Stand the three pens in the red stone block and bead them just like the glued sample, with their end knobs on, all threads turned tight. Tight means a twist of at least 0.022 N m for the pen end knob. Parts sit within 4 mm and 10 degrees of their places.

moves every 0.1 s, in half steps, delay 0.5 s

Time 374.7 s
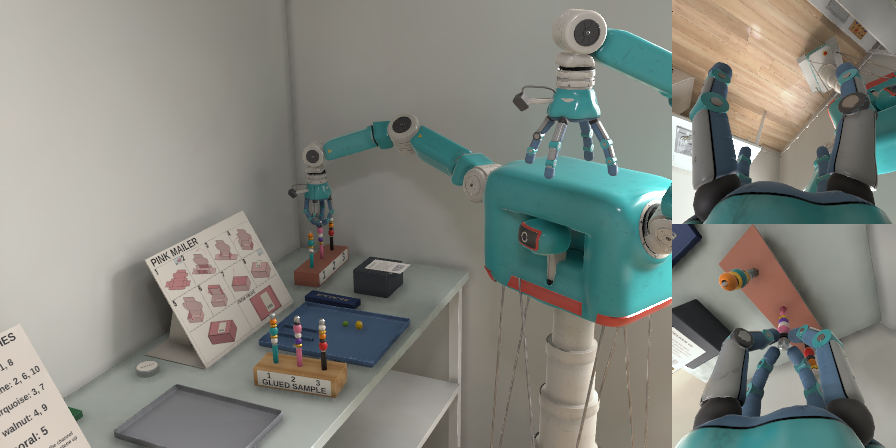C518 R477676809500600500513500599017t500484623i515500623m500515623r484500623e545607788 L594576558499600500424499565126t500573623i573500623m500427623r427500623e657558568

R500498500500472500500t500504500i495500500m500495500
R500498500500538500500t500504500i495500500m500495500r506500499
R502498501500592500500t500499500i499500499m500498500r502500499
R502498501500616500500t500503498i494500496m500494496r507500496
R502498501500620500500t500506496i489500493m500490493r512500493
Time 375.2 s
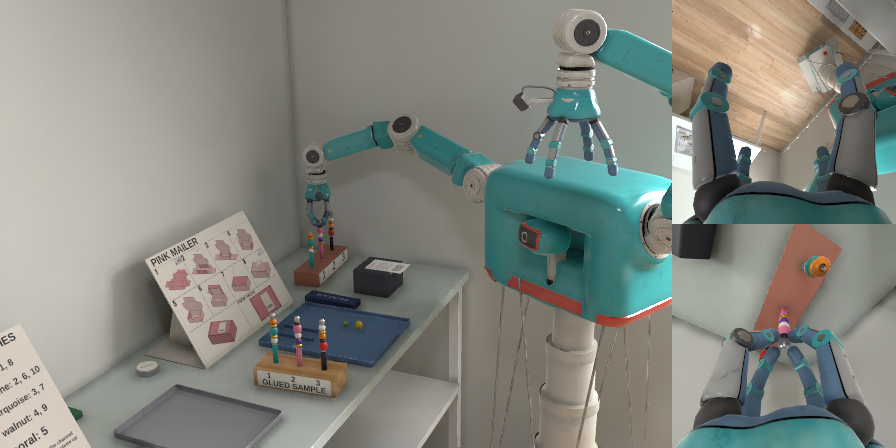C518 R477676808500600500418500558017t500485623i515500623m500515623r485500624e545607788 L594576558499600500424499565126t500573623i573500623m500427623r427500623e657558568

R500498500500620500500t500509495i486500492m500487492r514500492
R500498500502620501500m500489494
R500498500502620501500
R502496501500620500500m500489494
R502498501500622500500
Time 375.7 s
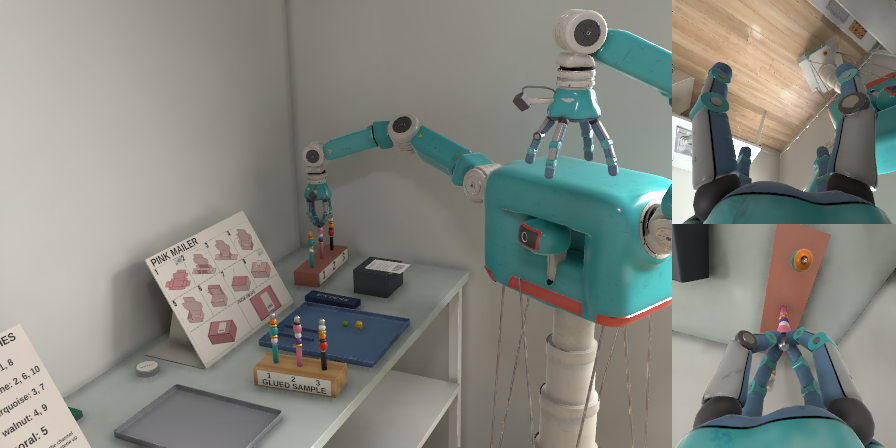C518 R477676808500600500449500586010t500487623i512500623m500511624r489500624e545607788 L594576558499600500424499565126t500573623i573500623m500427623r427500623e657558568

R501498503502622501500
R502498501502620501500
R500496500502620501500
R500496500500620500500
R500498500500620500500
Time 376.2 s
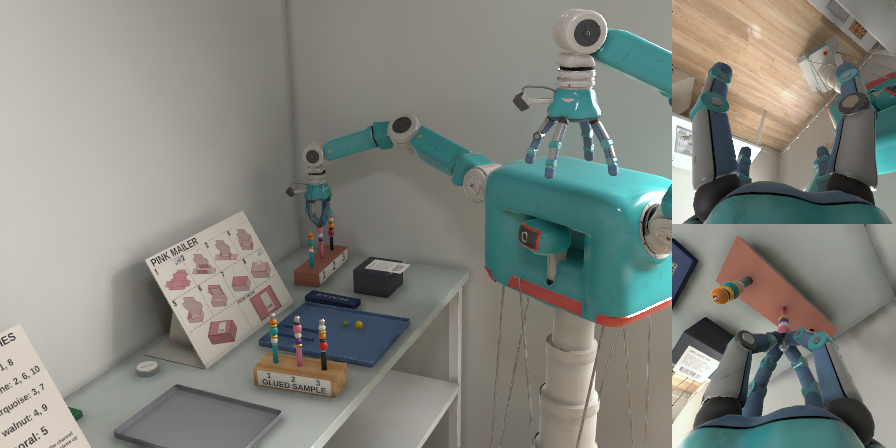C518 R477676808500600500554500584008t500489622i511500622m500510622r490500623e545607788 L594576558499600500424499565126t500573623i573500623m500427623r427500623e657558568

R502498501502620501500
R502498501502620501500
R502498501500620500500
R500498500500620500500
R500498500502622501500
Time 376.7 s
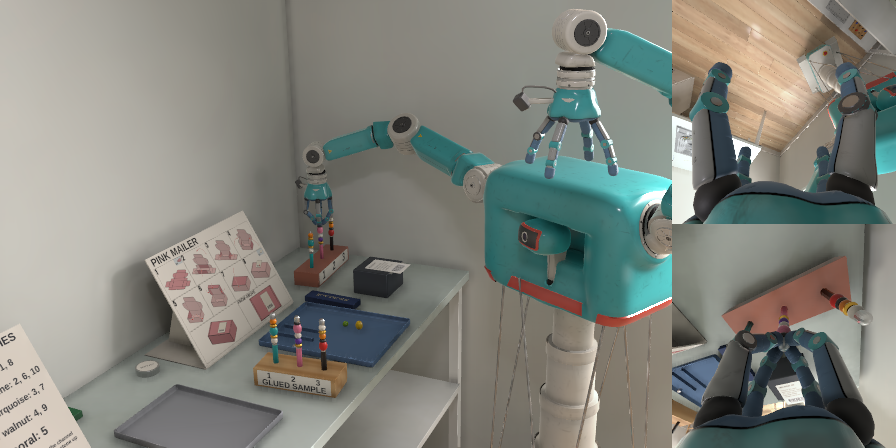C518 R477676808500600500599500487008t500489622i511500622m500510622r490500623e545607788 L594576558499600500424499565126t500573623i573500623m500427623r427500623e657558568

R502496501502622501500
R502496501500620500500
R499498502500620500500
R500498500500620500500
R502498501502620501500
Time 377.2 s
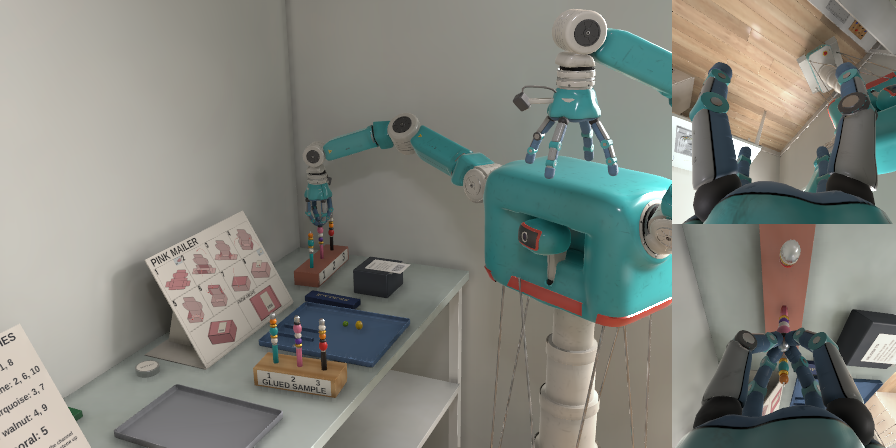C518 R477677808500600500533500405008t500489622i511500622m500510622r490500623e545607788 L594576558499600500424499565126t500573623i573500623m500427623r427500623e657558568

R502498501502620501500
R502498501500612500500
R500498500500572500500
hold
R500498500500504500500i487499494r513499493
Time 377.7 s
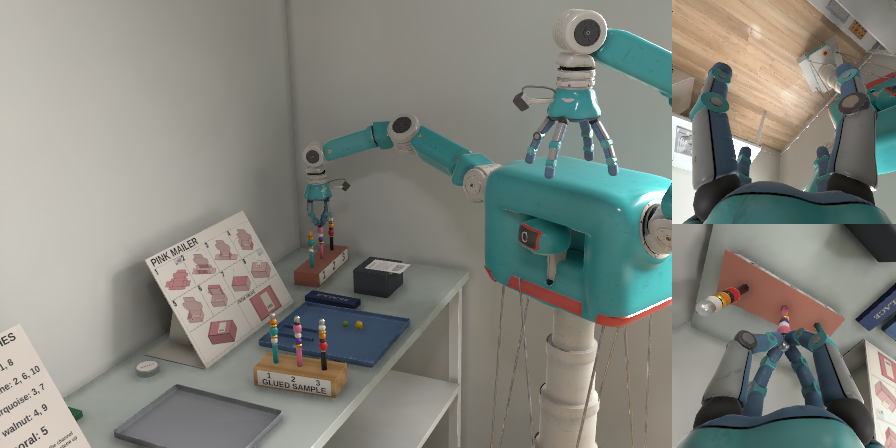C518 R477677808500600500429500430008t500489622i511500622m500510622r490500623e545607788 L594575558499600500424499565126t500573623i573500623m500427623r427500623e657558568

hold
Rt500506498i490499496m500492496r510499495
R502496501500498500500t500502499i497500498m500497498r504500498
R502496501500496500500t500499500i501500499m500501500r499500500
R502498501500494500500t500498500i502500500m500502500r498500500
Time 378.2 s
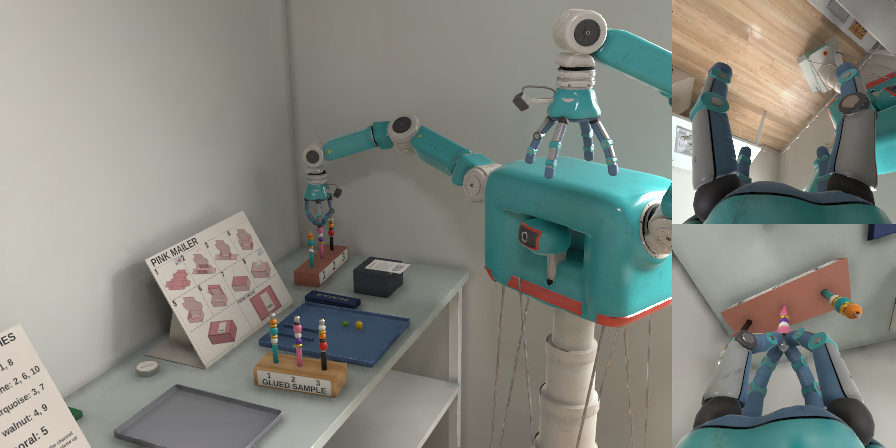C518 R477677808500600500400500498008t500489622i511500622m500510622r490500623e545607788 L594575558499600500424499565126t500573623i573500623m500427623r427500623e657558568

R502498501500488500500t500498500i502500500m500502500r498500500
R502498501500450500500
R500498500500406500500
R499498502498386499500i501500500m500502500r497500500
R499498502498382499500t500499500i502500500
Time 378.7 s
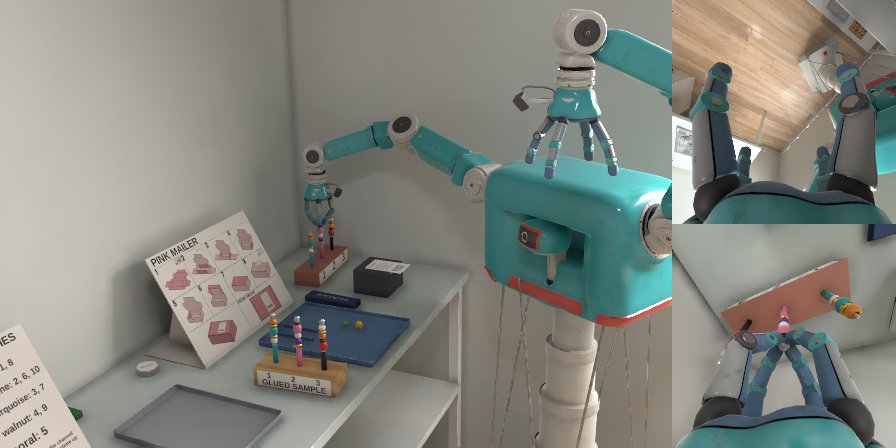C518 R477676808500600500400500497010t500488623i512500623m500511623r489500623e545607788 L594576558499600500424499565126t500573623i573500623m500427623r427500623e657558568

R502498501498382499500m500502501
R503498499500382500500t500499501
R502496501500382500500
R502496501500382500500t500499500m500501500
R500498500498382499500
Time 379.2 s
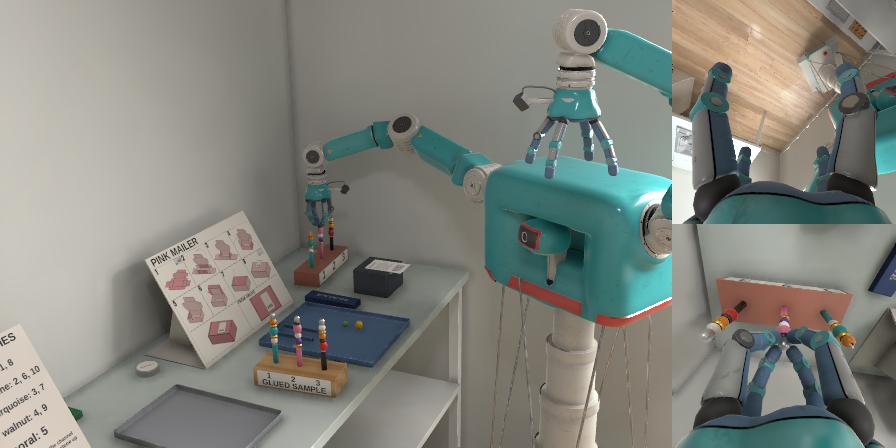C518 R477677808500600500419500442014t500486623i514500623m500513623r487500623e545607788 L594576558499600500424499565126t500573623i573500623m500427623r427500623e657558568

R500498500498382499500
R500498500497382501500
R501498503500382500500
R502498501500382500500
R500498500498382499500
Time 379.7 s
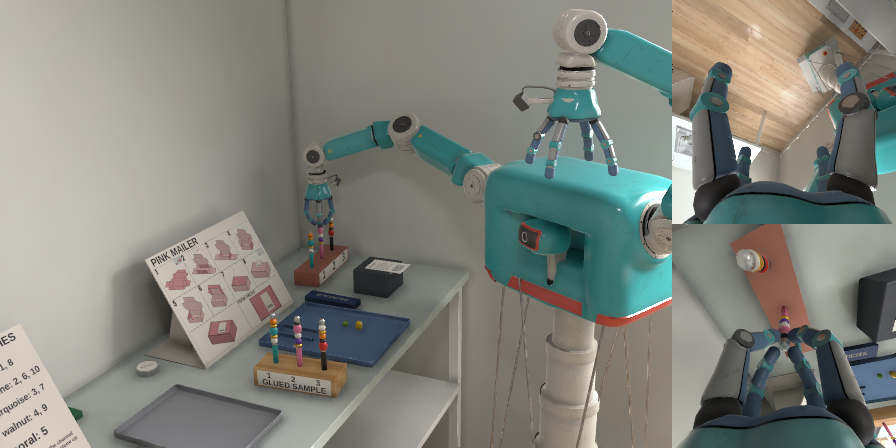C518 R477676808500600501514501401017t500485623i515500623m500515623r484500623e545607788 L594576558499600500424499565126t500573623i573500623m500427623r427500623e657558568

R500496500498382499500
R500498500500382500500
R502498501499382502500
R502498501498384499500
R501498503498384499500
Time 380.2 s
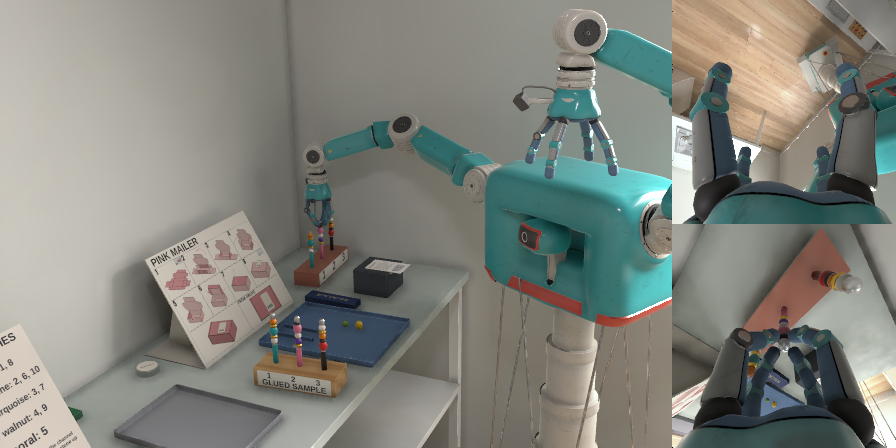C518 R477677808500600500595500467018t500484623i515500623m500516623r484500623e545607788 L594576558499600500424499565126t500573623i573500623m500427623r427500623e657558568

R500498500498382499500
R500498500500382500500
R502498501500388500500t500503500i496500500m500496500r505500500
R502498501500424500500t500504500i495500500m500495500
R502498501500472500500i495500500m500495500r506500500
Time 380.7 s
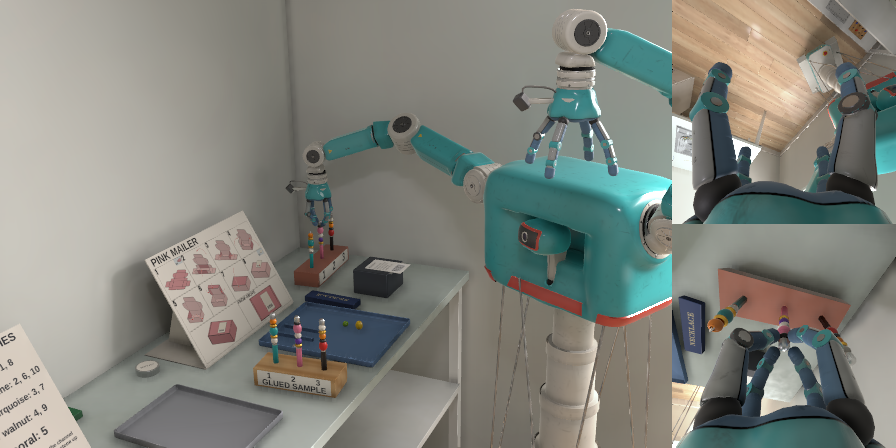C518 R477676808500600500573500569018t500484623i515500623m500516623r484500623e545607788 L594576558499600500424499565126t500573623i573500623m500427623r427500623e657558568

R502498501500538500500t500504501i495500500m500494500r506500500
R502498501500592500500t500504500i499500499m500494499r501500499
R500498500500616500500t500502498i495500497m500495497r506500497
R500498500500620500500t500505496i489500494m500491494r511500494
R499498502502620501500t500508494i485500492m500486491r515500491
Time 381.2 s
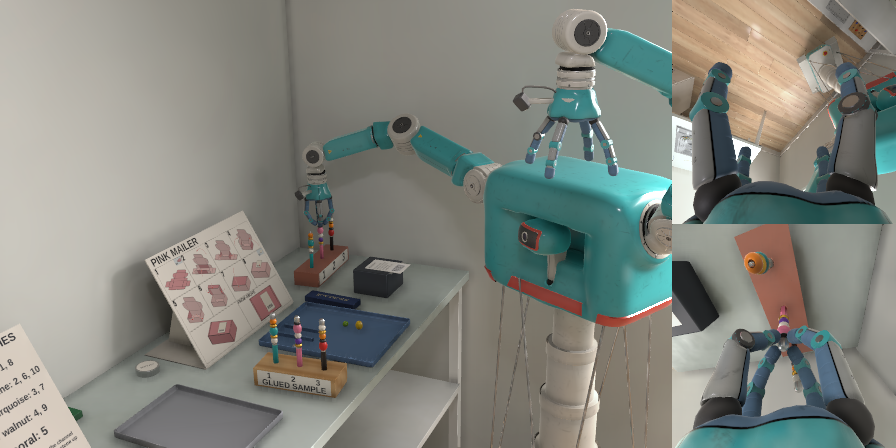C518 R477677808500600500484500599014t500486623i513500623m500514623r487500624e545607788 L594576558499600500424499565126t500573623i573500623m500427623r427500623e657558568

R501496503502620501500m500487493r514500492
R502496501501620503500t500508496i487500493m500488493
R500496500502620501500
R500498500500620500500
R500498500500620500500
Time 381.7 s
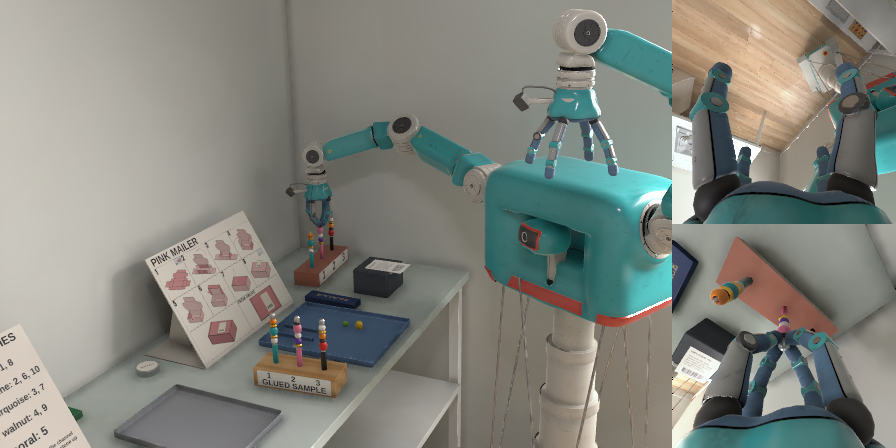C518 R477677808501600499556500583009t500488623i511500623m500511623r489500624e545607788 L594576558499600500424499565126t500573623i573500623m500427623r427500623e657558568

R502498501500620500500
R502498501502620501500
R502498501502620501500
R500498500500620500500
R500498500500620500500
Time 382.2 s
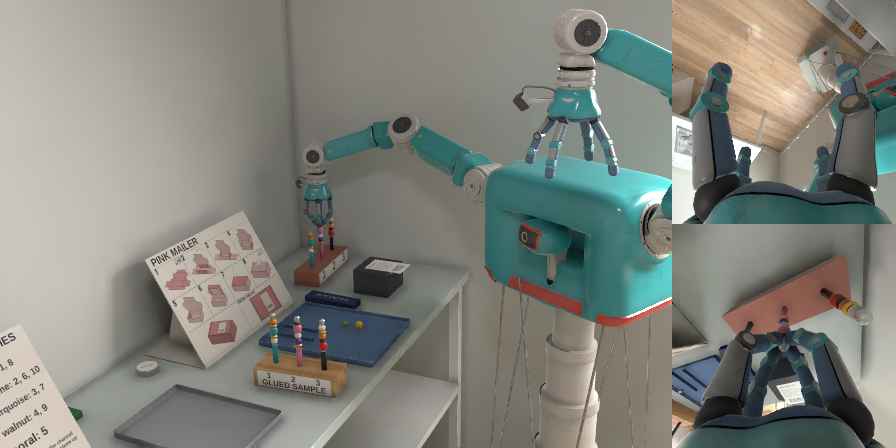C518 R477677809500600500599500487008t500489622i511500623m500510623r490500623e545607788 L594575558499600500424499565126t500573623i573500623m500427623r427500623e657558568

R500498500502620501500
R502498501502620501500
R502498501500620500500
R502498501500622500500t500509495i486499492m501490495r512499493
R502498501500622500500
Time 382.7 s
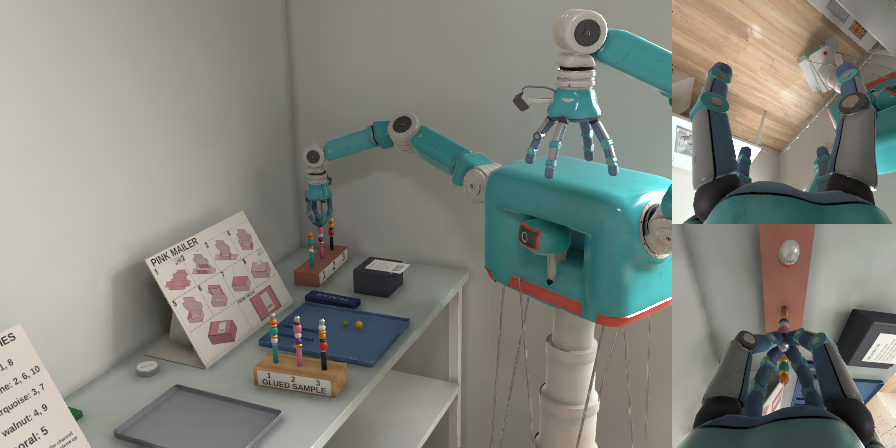C518 R477677808500600500532500405008t500489622i511500623m500510623r490500623e545607788 L594576558499600500424499565126t500573623i573500623m500427623r427500623e657558568

R500496500500620500500
R500498500500612500500i486499492m501491495r511499494
R500498500500570500500i485499492m501491495r511499494
R502498501500526500500i486499492m501491495r511499494
Ri486498492m501490495r512498494
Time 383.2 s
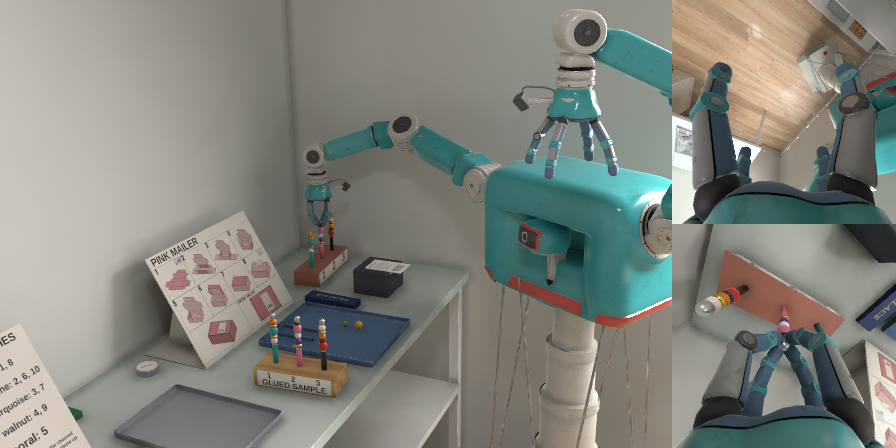C518 R477677808500600500429500430008t500488623i511500623m500509622r491500623e545607788 L594576558499600500424499565126t500573623i573500623m500427623r427500623e657558568

Ri486498492m501490495r512498493
Rt500507496i489499494m501492496r509499495
R500496500t500502499i496500499m500497499r503500499
Rt500499500i501500500m500501500r499500500
Rt500498500i502500500m500502500r498500500
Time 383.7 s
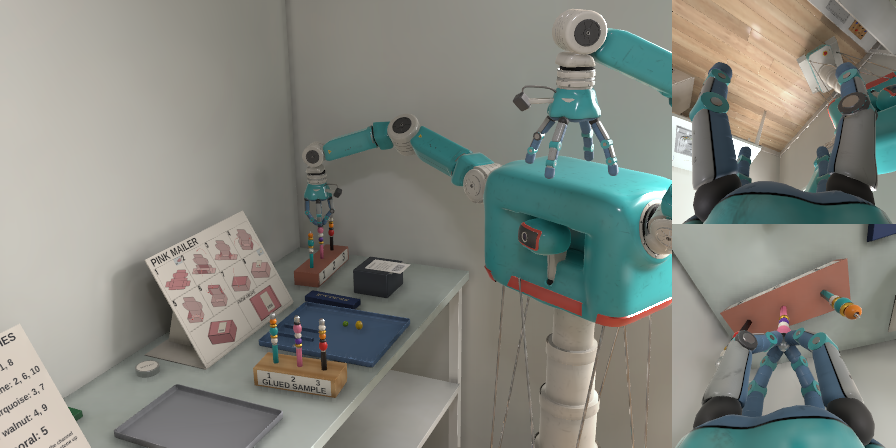C518 R477677808500600500400500498008t500488623i511500623m500509622r490500623e545607788 L594576558499600500424499565126t500573623i573500623m500427623r427500623e657558568

Rt500497500i503500500m500503500r497500500
Rt500497500i503500500m500503500
Ri503500500m500504500r497500500
Rt500499500i503500500r497500500
Rm500503500
R502492501r498500500
R502480501
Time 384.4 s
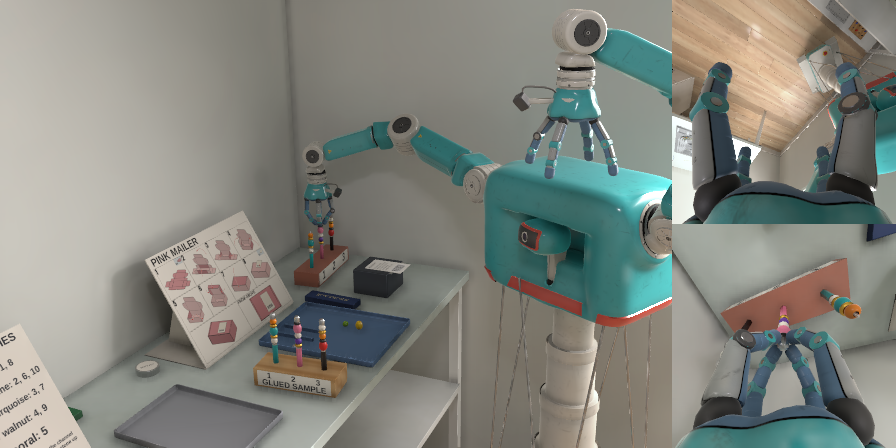C518 R477676808500600500400500498013t500486623i513500623m500512623r487500623e545607788 L594576558499600500424499565126t500573623i573500623m500427623r427500623e657558568

R501458496500498500500
R499440489500494500500t500504500i495500500m500497500r505500500
R497450465500480500500m500496500
R494472441500462500500t500504500i494500499m500496500r506500499
R493490420500446500500t500504500i495500499m500495500r505500499
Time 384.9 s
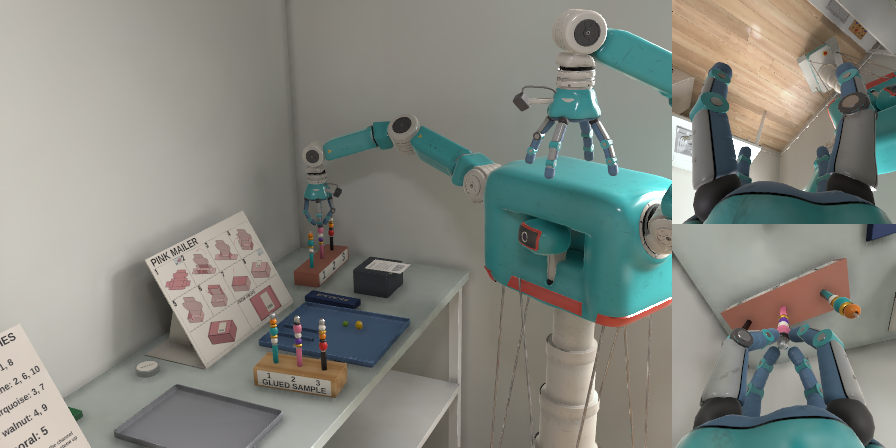C518 R477676808500600500400500498019t500484623i517500623m500516623r484500623e545607788 L594576558499600500424499565126t500573623i573500623m500427623r427500623e657558568

R491496405500436500500t500501500i497500499m500498500r503500499
R492498403500432500500t500504498i493500497m500494497r507500497
R492498409498432499500t500501499i499500499m500498499r501500499
R492498415498432499500t500504498i495500497m500494497r505500497
R493500420497430501500t500506497i492500495m500490495r508500495
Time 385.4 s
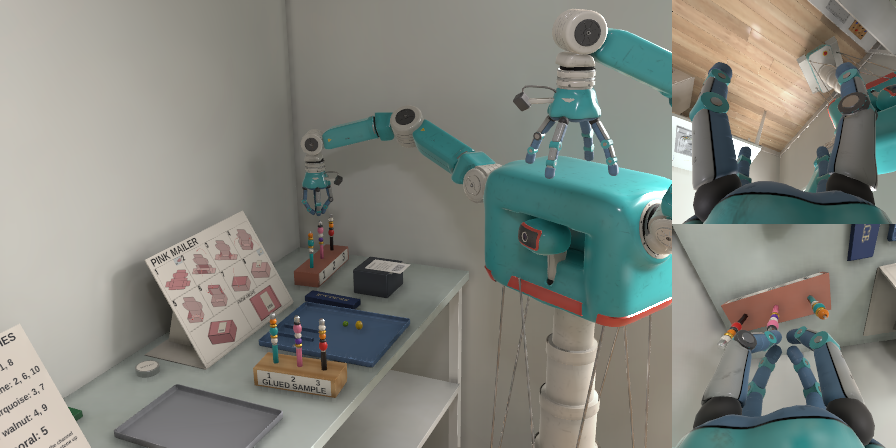C518 R476666801500600500402500483013t500488623i513500623m500513623r488500623e546601786 L594575558499600500424499565126t500573623i573500623m500427623r427500623e657558568

R494500422497430501500t500508496i490500494m500489494r510500494
R494500422500432500500t500501500i499500500m500498499r501500500
R491504424500432500500
R492506422500430500500
R494506422500430500500t500500501i501500501m500500501r499500501
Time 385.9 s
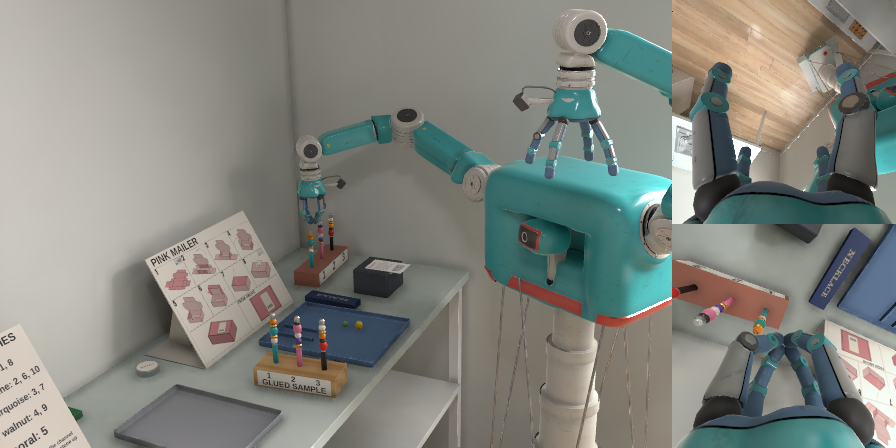C518 R474665776500600501430501428005t500491622i508500621m500509622r492500621e545603786 L594576558499600500424499565126t500573623i573500623m500427623r427500623e657558568

R494508422500432500500t500502499i498500499m500497499r502500499
R494512422498432499500
R494516422498432499500t500500501i501500501m500500501r499500501
R494520422500430500500t500499501
R493522424500430500500
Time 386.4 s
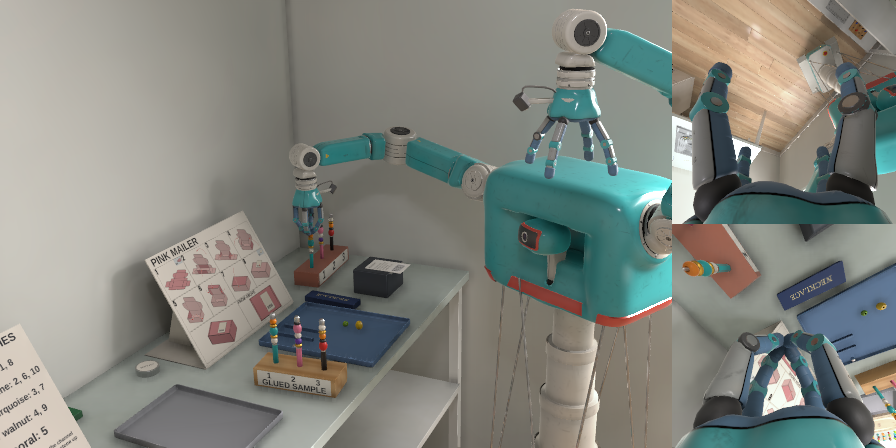C518 R471667755500600500489500401004t500491622i507500621m500509622r493500622e538616785 L594576558499600500424499565126t500573623i573500623m500427623r427500623e657558568

R493524424498432499500
R494528422498432499500
R494530422499430502500
R494534422499430502500
R495538420500432500500
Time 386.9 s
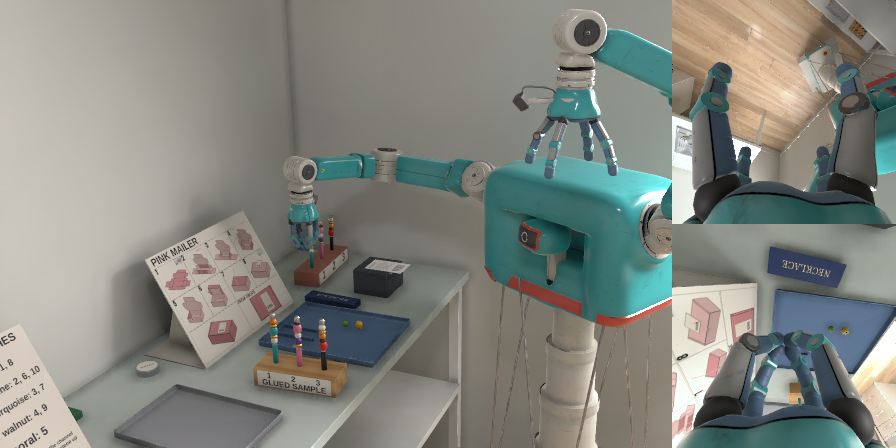C518 R469671734500600500551500414006t500490624i509500623m500510623r491500623e528628776 L594576558499600500424499565126t500573623i573500623m500427623r427500623e657558568

R493544418500432500500
R493554407497434501500
R492564396497438501500
R492568396500448500500
R491564406500460500500
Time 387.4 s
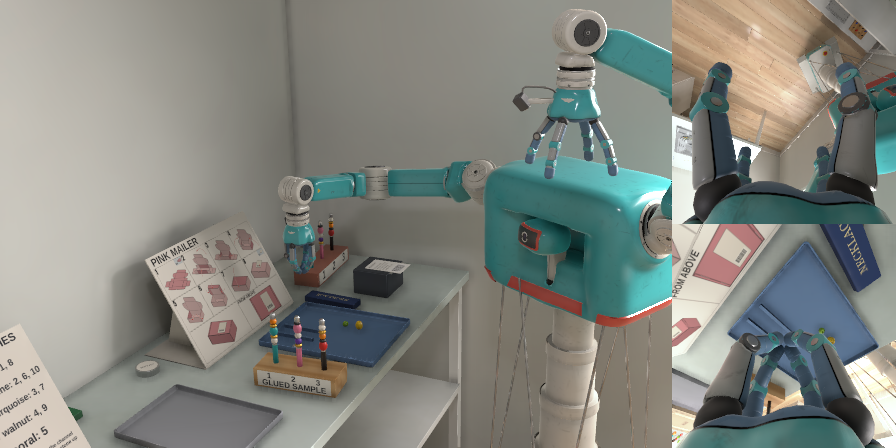C518 R467679713500600500593500463006t500490624i509500623m500510624r491500623e519636762 L594576558499600500424499565126t500573623i573500623m500427623r427500623e657558568

R495546431499474502500
R499528460499484502500
R499510483
hold
hold
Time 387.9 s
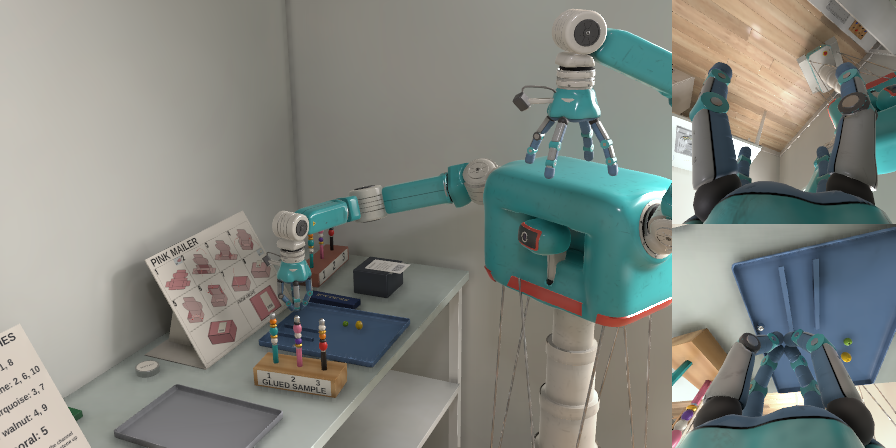C518 R464696687501600500598499520006t500490624i509500623m500509624r491500623e514645740 L594576558499600500424499565126t500573623i573500623m500427623r427500623e657558568

hold
hold
R502498501
hold
hold
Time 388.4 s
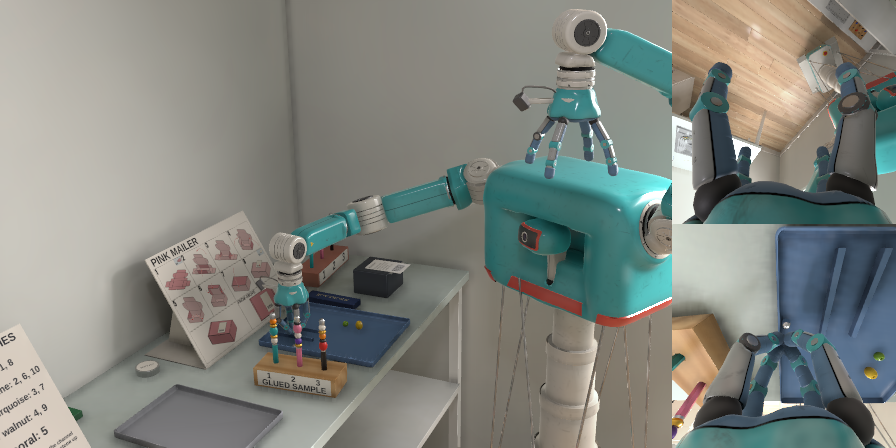C518 R463703676500600500594500533006t500490624i509500623m500509624r491500623e513648729 L594576558499600500424499565126t500573623i573500623m500427623r427500623e657558568

hold
R501514504
R502530507
R502538507
R501534504
R504520506
R507508511
R508500515
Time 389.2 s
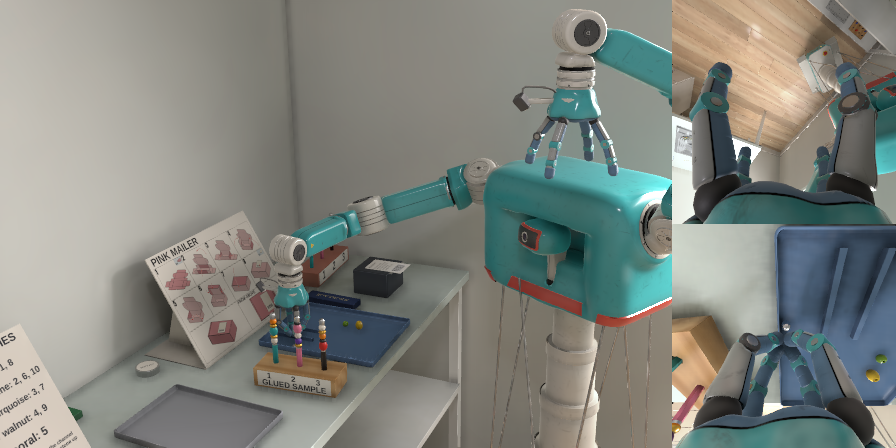C518 R463706677500600500594500533006t500490624i509500623m500509624r491500623e513649729 L594576558499600500424499565126t500573623i573500623m500427623r427500623e657558568

R509498518
R509498518
R508498515
R505498510t500501499
hold
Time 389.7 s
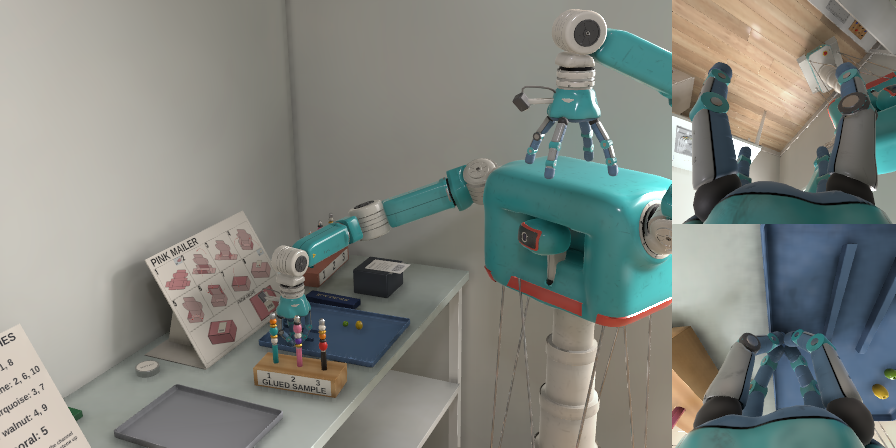C518 R464712679500600500594500533006t500490623i509500623m500509624r491500623e514652730 L594576558499600500424499565126t500573623i573500623m500427623r427500623e657558568

hold
hold
hold
R502494501t500493500i507500500m500506499r492500500
R500492500t500492500m500506500r491500500
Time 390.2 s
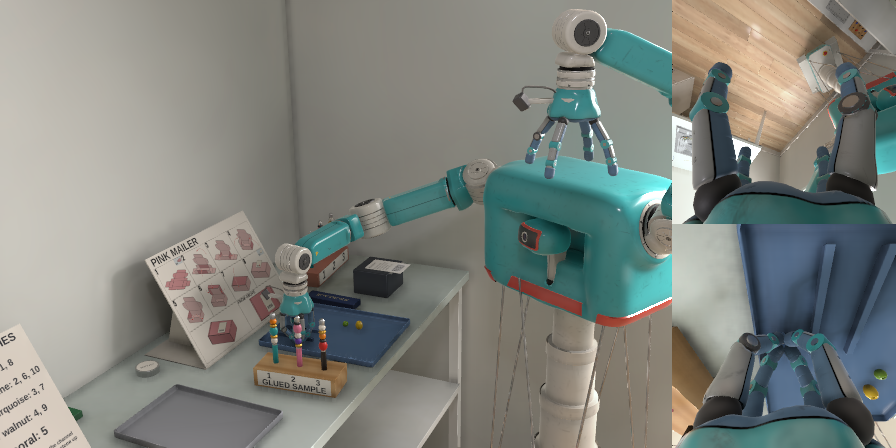C518 R466712682500600500594500533006t500491623i509500623m500509624r491500623e515652735 L594576558499600500424499565126t500573623i573500623m500427623r427500623e657558568

R500490500r493500500
Rt500498500r497500500
hold
Rm500501500r501500500
hold
hold
